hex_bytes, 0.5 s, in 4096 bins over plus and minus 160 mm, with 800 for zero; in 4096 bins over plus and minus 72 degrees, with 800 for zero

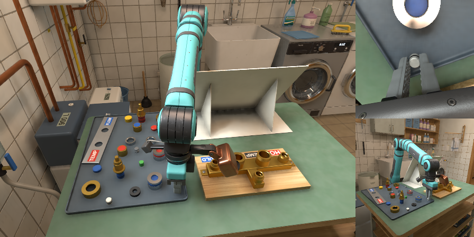R -2 536 414, 0 100 0, 6 0 100, 15. Base. Camera 1392, 0 58 82, 100 0 0

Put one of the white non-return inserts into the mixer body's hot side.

7E380D6677FB7FE800E68800800800
